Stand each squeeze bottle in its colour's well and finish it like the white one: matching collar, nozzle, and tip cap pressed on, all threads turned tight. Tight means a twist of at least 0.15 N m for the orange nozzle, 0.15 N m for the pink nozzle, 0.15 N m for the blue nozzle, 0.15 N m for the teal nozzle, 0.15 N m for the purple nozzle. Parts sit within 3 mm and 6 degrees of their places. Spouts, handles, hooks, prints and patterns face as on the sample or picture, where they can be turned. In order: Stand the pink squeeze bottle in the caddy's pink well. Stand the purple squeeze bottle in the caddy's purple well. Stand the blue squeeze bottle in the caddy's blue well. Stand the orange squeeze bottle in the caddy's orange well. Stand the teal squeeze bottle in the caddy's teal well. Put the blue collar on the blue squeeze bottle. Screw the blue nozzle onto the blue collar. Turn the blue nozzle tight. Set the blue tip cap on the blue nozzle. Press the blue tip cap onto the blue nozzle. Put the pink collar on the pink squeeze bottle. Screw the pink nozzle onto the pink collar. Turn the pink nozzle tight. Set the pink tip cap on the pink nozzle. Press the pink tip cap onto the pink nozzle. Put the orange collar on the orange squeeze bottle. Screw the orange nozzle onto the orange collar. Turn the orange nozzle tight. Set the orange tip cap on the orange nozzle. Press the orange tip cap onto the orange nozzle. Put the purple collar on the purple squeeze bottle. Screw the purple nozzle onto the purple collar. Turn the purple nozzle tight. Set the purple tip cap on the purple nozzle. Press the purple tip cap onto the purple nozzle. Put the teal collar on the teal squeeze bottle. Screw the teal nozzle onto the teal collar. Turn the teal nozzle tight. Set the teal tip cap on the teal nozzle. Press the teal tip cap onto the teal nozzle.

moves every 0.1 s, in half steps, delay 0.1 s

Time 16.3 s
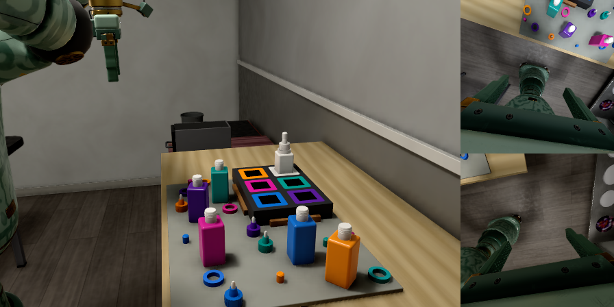C519 R432539317500600500523500403110e441499386 L435527466500600500524500403110e394478525

hold
R497492500 L497492500
R497478500e499492496 L496476498e496484498
R497462500e497482494 L496460498e493466495
R496454498e495472494 L497452500e489454494
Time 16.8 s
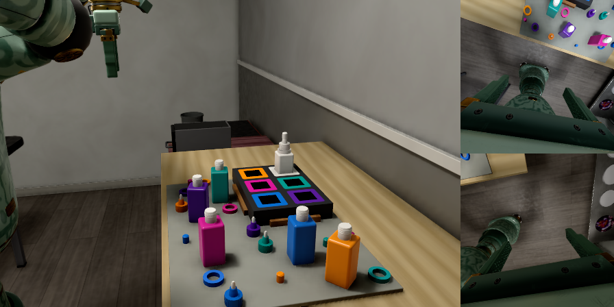C519 R432536317500600500523500403110e441498386 L435523465500600500524500403110e394477524

R497458500e495472497 L499458501e490456495
R501468501e496482498 L501472501e495466497
Re500496500 L504488502
hold
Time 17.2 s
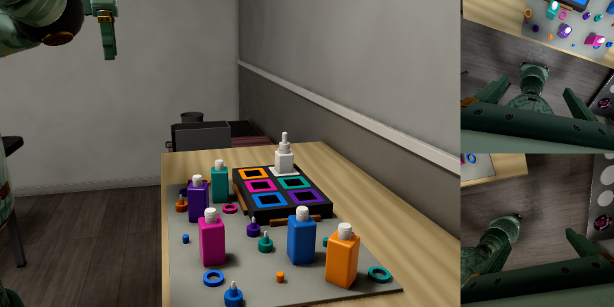C519 R432528317500600500523500403110e440493385 L435516465500600500524500403110e392468523

R500500500
hold
hold
hold
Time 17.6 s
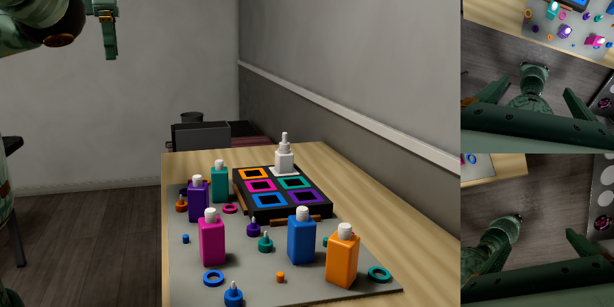C519 R432528317500600500523500403110e440493385 L435515466500600500524500403110e392467523

B501500500
B503500500
B506500500
B509500500
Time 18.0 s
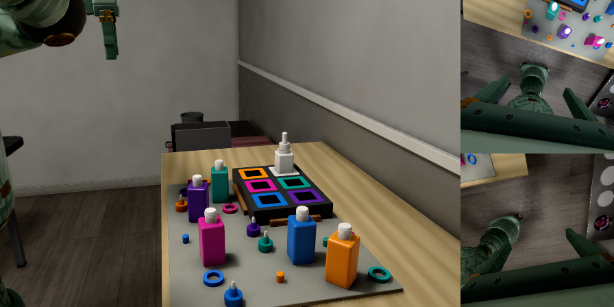C519 R433528317500600500523500403110e441493385 L436515466500600500524500403110e393467523

B511500500
B513500500
B516500500
B518500500
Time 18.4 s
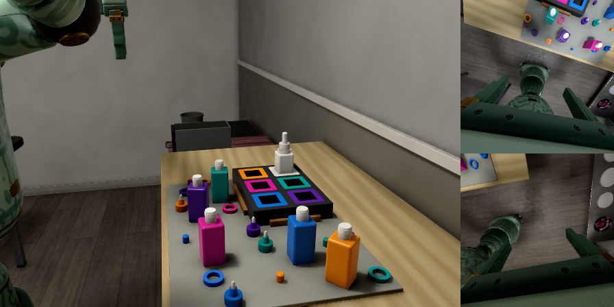C519 R438528318500600500523500403110e445493386 L441515467500600500524500403110e397467524

B520500500
B521500500
B523500500
B525500500
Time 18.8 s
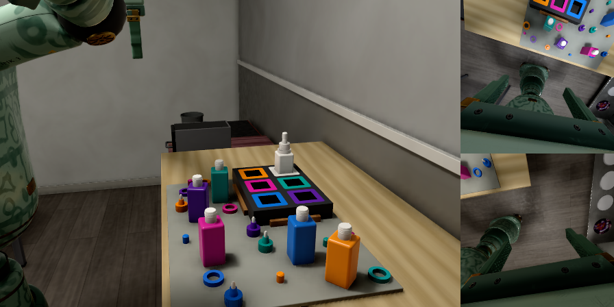C519 R446528321500600500523500403110e453493388 L449515469500600500524500403110e405467526

B526500501
B526500501
B527500500
B528500500
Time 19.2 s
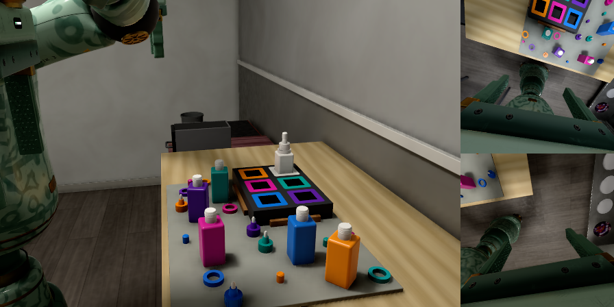C519 R458528324500600500524500403110e464493391 L460515472500600500524500403110e416467529

B528500500
B528500500
B528500500
B527500500
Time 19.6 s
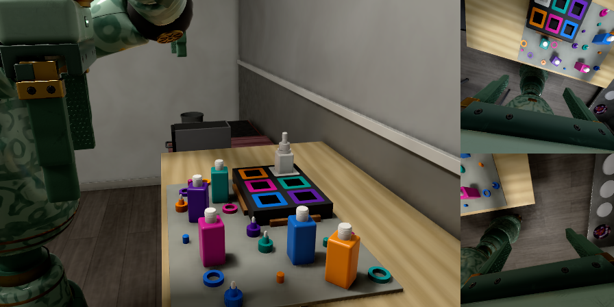C519 R469528326500600500524500403110e476493394 L472515475500600500524500403110e428467532

B527500500
B526500500
B525500500
B523500500
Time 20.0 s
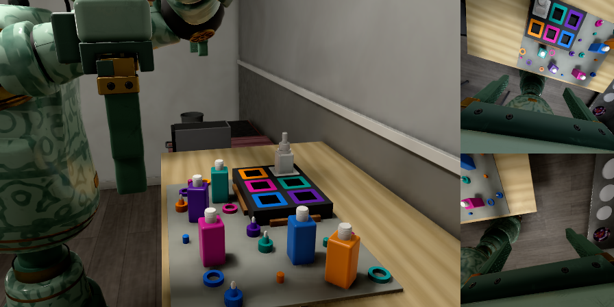C519 R480528329500600500524500403110e487493397 L483515478500600500524500403110e439467535

B521500501
B519500501
B517500500
B516500500
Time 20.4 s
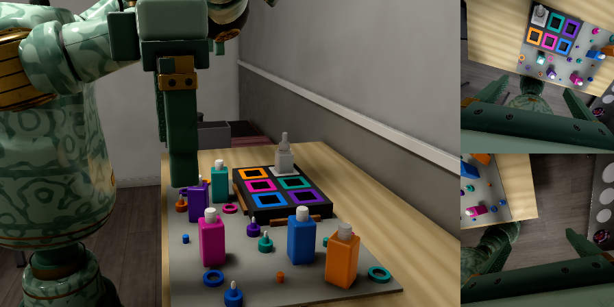C519 R489528332500600500524500403110e496493399 L492515480500600500525500403110e448467537

B513500500
B511500500
B508500500
B506500500
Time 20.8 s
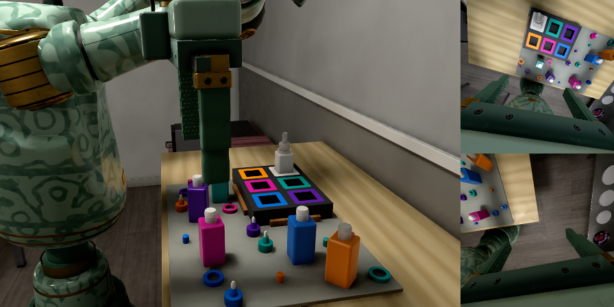C519 R495528333500600500524500403110e502493401 L497515481500600500525500403110e454467539

hold
hold
hold
L489508523
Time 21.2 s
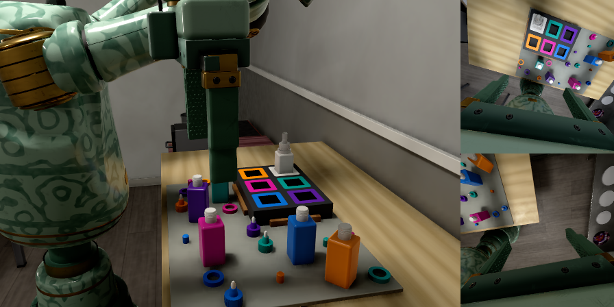C519 R496528333500600500524500403110e503493401 L498515482500600500525500403110e455467539

L480518553
L473526578
L466528592
L463530597
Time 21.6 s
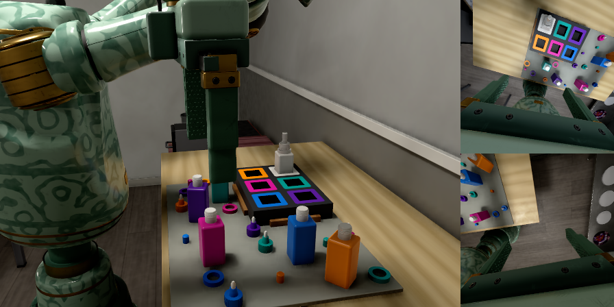C519 R496528333500600500524500403110e503493401 L494520494500600500525500403110e451469549

L463532597
L463534597
L465532599
L465532599
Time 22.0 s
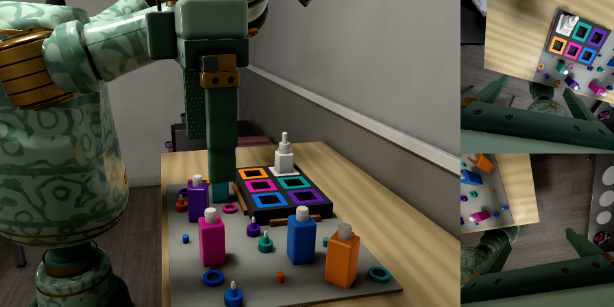C519 R495528333500600500524500403110e503493401 L486527515500600499524499403110e440477567

L463534597
L463534597
L463532597
L465532599501500499500
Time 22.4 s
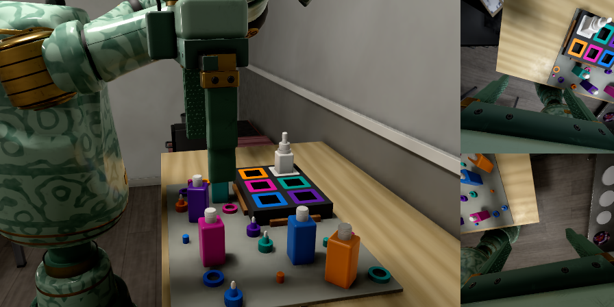C519 R495528333500600500524500403110e503493401 L478534535500600499524499403110e425487580

L465532599
L465534599
L465534599
L465532599
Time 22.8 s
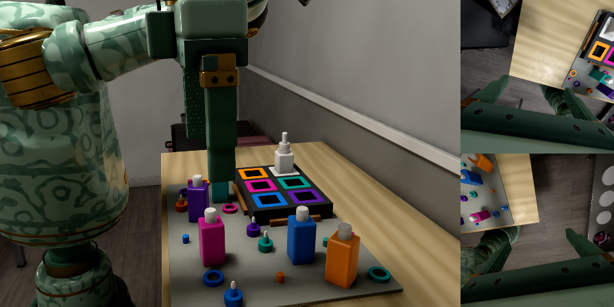C519 R495528333500600500524500403110e503493401 L471542556501600499524499403110e408498587

L465530599
L468528587
L473524575
L480518556
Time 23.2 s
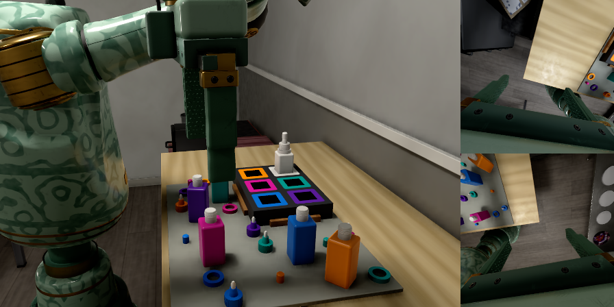C519 R495528333500600500524500403110e503493401 L463548575501600499524499403110e395508589

L486512539
L493506519
hold
hold
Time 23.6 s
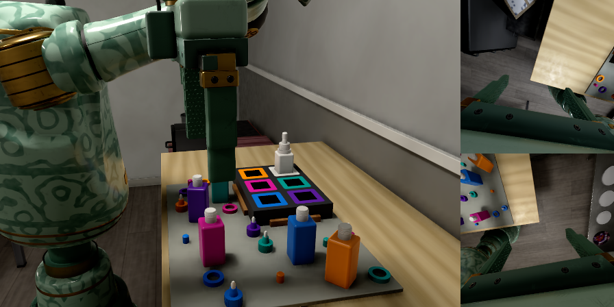C519 R495528333500600500524500403110e503493401 L461551583501600499524499403110e390511589

L500498500
hold
R497500500
R494504503501504504500
R490508504502508509500
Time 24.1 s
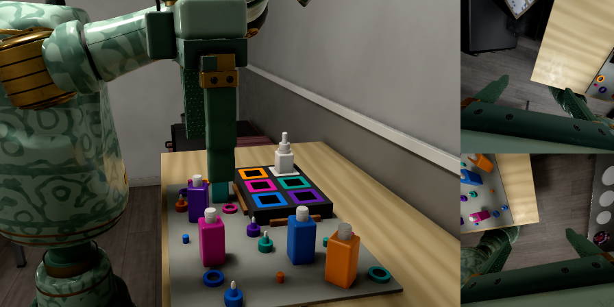C519 R495528333500600500523500403110e503493401 L461551583501600500524499403110e390511589

R484512506504512513500
R477516507503516516500
R470520511505518520500e507530499
R465522515504524526500e509542498
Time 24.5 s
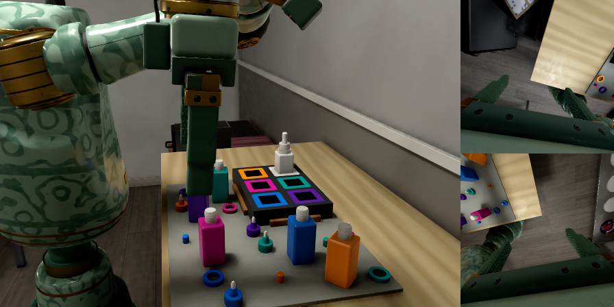C519 R491531335489599503513504401110e504496401 L461551583501600500524499403110e390511589

R461522516503528530500e507542496
R457522517501532534500e506544497
R451520520501536540500e506552495
R445518522499540544500e505560493
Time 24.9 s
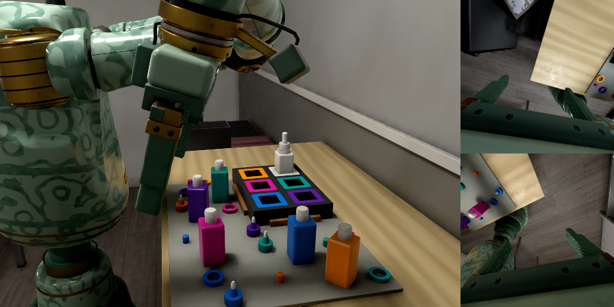C519 R482537338468594509489506401110e506505401 L461551583501600500524499403110e390511589

R442516522494544548500e502564493
R439510525490548552500e499568493
R439504528485552556500e495574491
R439500530480554561500e491578490
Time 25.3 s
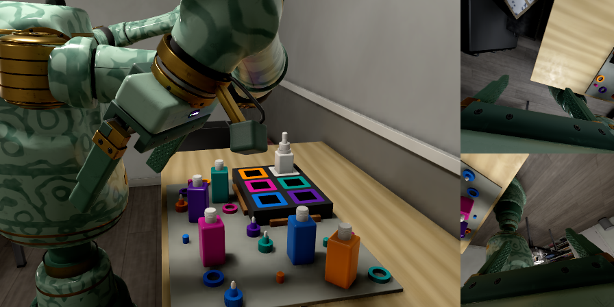C519 R470540344441578520457490410110e506519400 L461551583501600500524499403110e390511589

R442494531474554566500e485582489
R444486531468554572500e480586486
R447474528460550576500e471588480
R454450520457542578500e466588468
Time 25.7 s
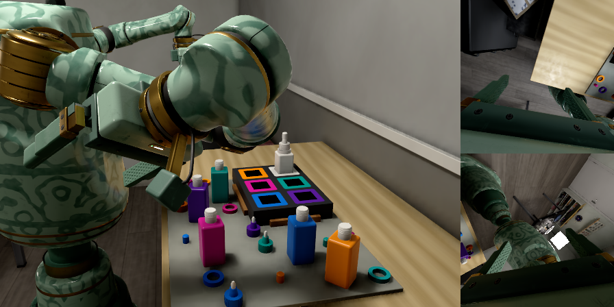C519 R457538350419548535442445440110e503537397 L461551583501600499524499403110e390511589

R465410512456528577500e460582450
R487378512462514569500e460568434
R509364522470506559500e460552425
R529366538474504558500e458542423
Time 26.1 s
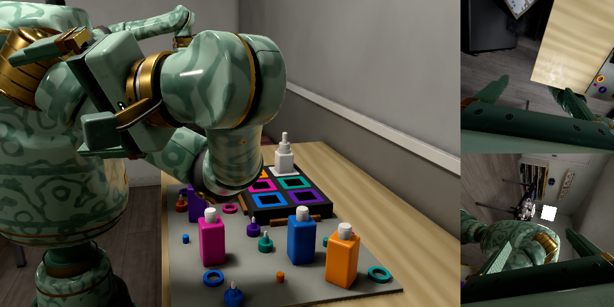C519 R452517353409514540474407473110e495554387 L461551583501600500524499403110e390511589

R549374561475506560500e453538424
R569394586474508561500e448532423
R587422610471512563500e444528422
R603456628469518565500e439522423
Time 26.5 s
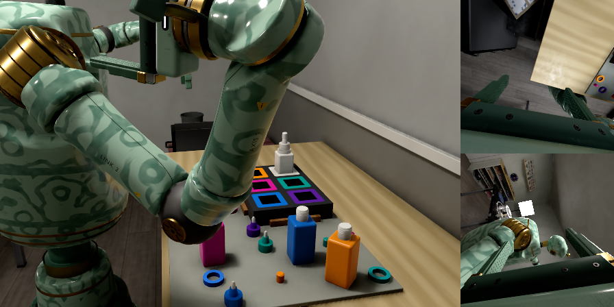C519 R464493368412483544516401495110e486562371 L461551583501600500524499403110e390511589

R611494640464522565500e439512423
R610530641458522561500e445496423
R602550632454520554500e461476423
R591558614452518548500e479452425
